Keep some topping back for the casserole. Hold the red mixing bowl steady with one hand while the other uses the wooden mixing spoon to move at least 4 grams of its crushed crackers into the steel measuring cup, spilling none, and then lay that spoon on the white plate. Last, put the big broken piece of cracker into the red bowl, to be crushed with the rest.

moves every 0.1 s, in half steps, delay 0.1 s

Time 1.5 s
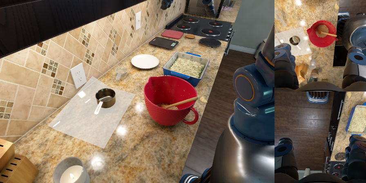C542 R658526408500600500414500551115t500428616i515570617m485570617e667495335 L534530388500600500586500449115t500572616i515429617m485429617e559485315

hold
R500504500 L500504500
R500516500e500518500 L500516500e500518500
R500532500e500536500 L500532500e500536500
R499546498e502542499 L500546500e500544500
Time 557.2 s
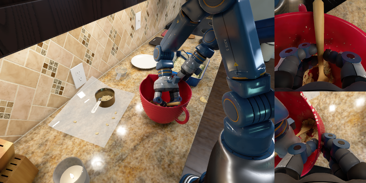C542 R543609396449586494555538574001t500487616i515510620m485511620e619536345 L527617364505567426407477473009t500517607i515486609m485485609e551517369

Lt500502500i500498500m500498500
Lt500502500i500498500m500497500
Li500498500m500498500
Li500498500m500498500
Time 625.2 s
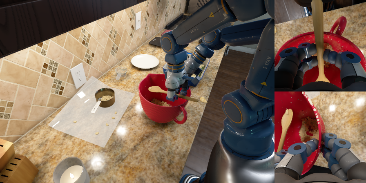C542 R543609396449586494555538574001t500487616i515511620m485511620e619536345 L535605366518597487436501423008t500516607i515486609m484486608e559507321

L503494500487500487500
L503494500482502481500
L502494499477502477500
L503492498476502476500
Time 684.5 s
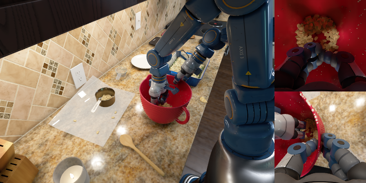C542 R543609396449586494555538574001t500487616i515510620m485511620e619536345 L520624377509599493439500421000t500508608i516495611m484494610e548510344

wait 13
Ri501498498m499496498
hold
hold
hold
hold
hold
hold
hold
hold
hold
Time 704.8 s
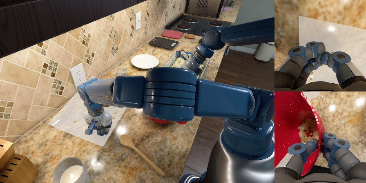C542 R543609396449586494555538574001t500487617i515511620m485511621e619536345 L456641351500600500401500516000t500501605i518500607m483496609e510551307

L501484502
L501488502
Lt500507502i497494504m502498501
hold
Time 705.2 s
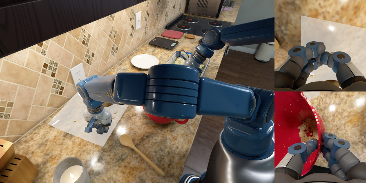C542 R543609396449586494555538574001t500487617i515511620m485511621e619536345 L457638351500600500401500516000t500501605i518500607m483496609e510550307

Lt500506502i498494504m502498501
hold
hold
Li499499500m501500500
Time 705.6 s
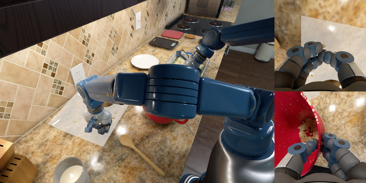C542 R543609396449586494555538574001t500487617i515511620m485511621e619536345 L456638351500600500401500516000t500507607i517495610m484494610e510550307

Lt500499499i499501499m501502499
Lt500497498i499502498m501503498
Li499503498m501503498
Lt500499499i499501499m501501499
Lt500501501i499500501m501500501
hold
Lm501500500
Li499500500
Lm501500500
Lt500501500
hold
hold
Lm500500499
hold
Lt500499500
hold
Lt500498499i499501499m501501499
Lt500499500i499500500m501500500
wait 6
Lt500501500i499500500
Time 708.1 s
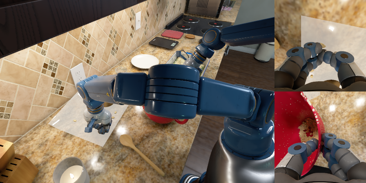C542 R543609396449586494555538574001t500487617i515511620m485511621e619536345 L456638351500600500401500516000t500507607i516495611m484494610e510550307

Lt500504501i499496500m501496500
Lt500510501i499493498m501490501
Lt500511501i499487499m500488499
Lt500511500i500488501m500488501
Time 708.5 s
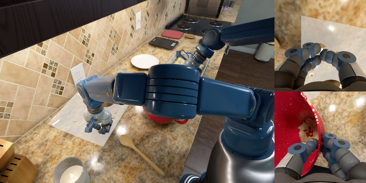C542 R543609396449586494555538574001t500487617i515511620m485511621e619536345 L456638351500600500401500516000t500512608i515491609m485490610e510550307

Li500491500m500493499
hold
Lm500498499
hold
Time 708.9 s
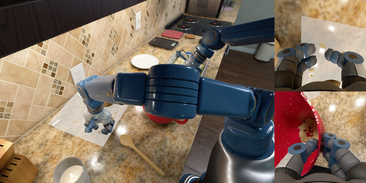C542 R543609396449586494555538574001t500487617i515511620m485511621e619536345 L456638351500600500401500516017t500521608i515481609m485481609e510550307

hold
L500500500500498500500
L499500498500492500500
L497500500500482500500
L497498500500472500500
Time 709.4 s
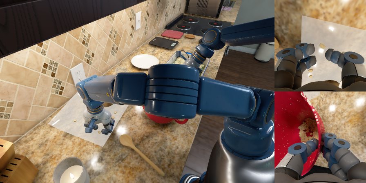C542 R543609396449586494555538574001t500487617i515511620m485511621e619536345 L456638351500600500401500511018t500521608i515481609m485480609e510550307

L497498500500466500500
L497500500500464500500
L497502500500464500500
L496500501500462500500
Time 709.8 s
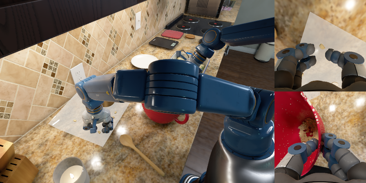C542 R543609396449586494555538574001t500487617i515511620m485511620e619536345 L456638351500600500401500486019t500521608i515481609m485480609e510549309

L496500501500462500500
L497500500500462500500
L496500498500462500500
Rt500506497i501498499m500496498 L496500498500464500500
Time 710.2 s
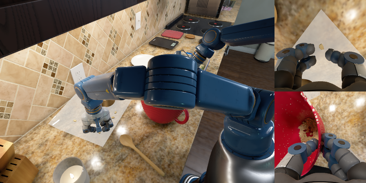C542 R543609396449586494555538574001t500487617i515511620m485511620e619536345 L455638351500600500409500457019t500521608i515481609m485480609e510548311

L497500500500464500500
L496500501500466500500
L497502500500472500500
L498510501500482500500
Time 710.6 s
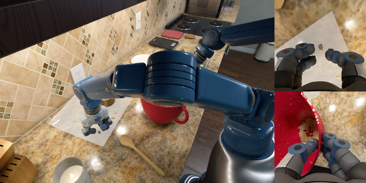C542 R543609396449586494555538574001t500487617i515511620m485511621e619536345 L454639351500600500424500435019t500521608i515481609m485480609e510547313

L500516500500490500500
L500512500
hold
hold
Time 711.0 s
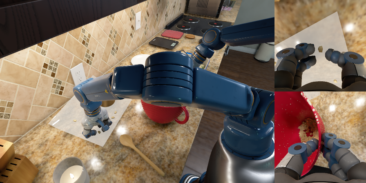C542 R543609396449586494555538574001t500487617i515511620m485511621e619536345 L454641351500600500429500430018t500521608i515481609m485480609e509548313

L500500500
hold
hold
Lt500497500i500502500m500503500
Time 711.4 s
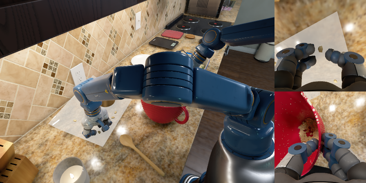C542 R543609396449586494555538574001t500487617i515511620m485511621e619536345 L454641351500600500428500430018t500521608i515481609m485480609e509548313

Lt500495500i500505500m500505500
Lt500495500
Lt500495500i500505500m500505500
Lt500495500i500506502m500506502
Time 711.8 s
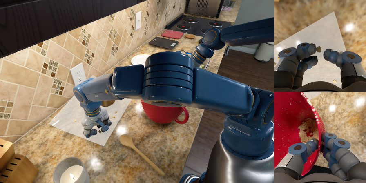C542 R543609396449586494555538574001t500487617i515511620m485511621e619536345 L454641351500600500428500430011t500517608i515484609m485484609e509548313

Lt500495500i500506503m500506503
Lt500495500i500507501m500507501
Lt500495500i500506499m500506499
Lt500495500i500505499m500505499
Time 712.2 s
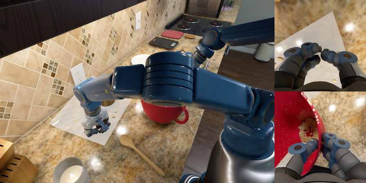C542 R543609396449586494555538574001t500487617i515511620m485511621e619536345 L454641351500600500428500430000t500512608i515490612m485490612e509548313

L500502500t500495500m500504499
Lt500495500i500504499m500504499
Lt500498500i500501500m500501500
Lt500497498i500502498m500502498
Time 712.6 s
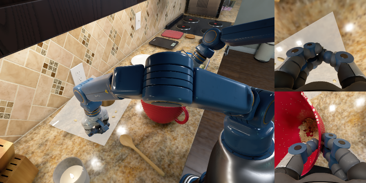C542 R543609396449586494555538574001t500487617i515511620m485511621e619536345 L454641351500600500428500430000t500507608i515494611m485494611e509548313

Lt500496497i500503497m500504497
hold
Lt500497498
Lm501503498
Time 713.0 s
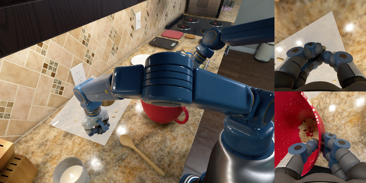C542 R543609396449586494555538574001t500487617i515511620m485511621e619536345 L454641351500600500428500430000t500505607i516496609m484495610e509548313

L500500500
hold
L500498500
L500496500
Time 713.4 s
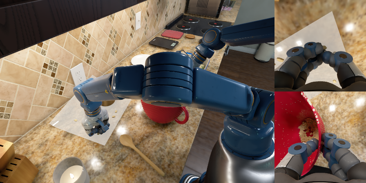C542 R543609396449586494555538574001t500487617i515511620m485511621e619536345 L454641351500600500428500430000t500505607i516496609m484495610e509548313

L500492500
L500486500
L502484499
L502490499
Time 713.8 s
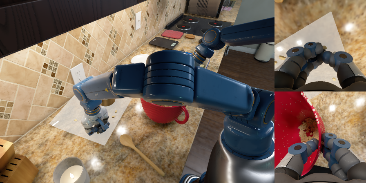C542 R543609396449586494555538574001t500487617i515511620m485511621e619536345 L454639351500600500428500430000t500505608i516496609m484495610e510547313

hold
hold
hold
Ri500497498m500496498
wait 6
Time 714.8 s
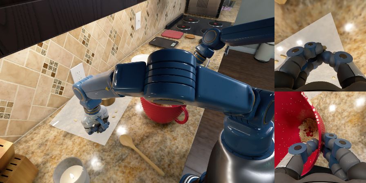C542 R543609396449586494555538574001t500487616i515511620m485512620e619536345 L454638351500600500428500430000t500505608i516496609m484495610e510547313

hold
hold
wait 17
L503498500
L518498494
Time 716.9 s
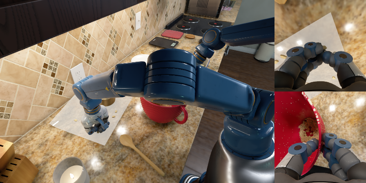C542 R543609396449586494555538574001t500487616i515511620m485512620e619536345 L454638351500600500428500430000t500505608i516496609m484495610e510547313

L537496489
L553492484
L564490481
L570492479
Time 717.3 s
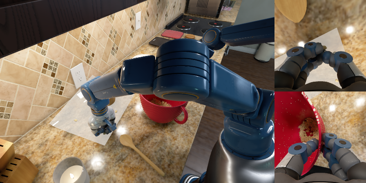C542 R543609396449586494555538574001t500487616i515511620m485512620e619536345 L463637348500600500428500430000t500505608i516496609m484495610e514541311

L570494479
L562498482
L549504485
L537508489
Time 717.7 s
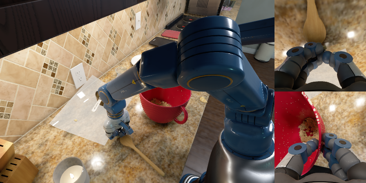C542 R543609396449586494555538574001t500487616i515511620m485512620e619536345 L477636344500600500428500430000t500505608i516496609m484495610e523532308

L527508492
L515506496
hold
hold
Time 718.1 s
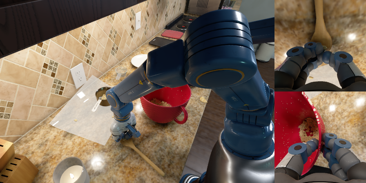C542 R543609396449586494555538574001t500487616i515511620m485512620e619536345 L482638342500600500428500430000t500505608i516496609m484495610e525530308

hold
hold
hold
hold
hold
hold
Ri499497499
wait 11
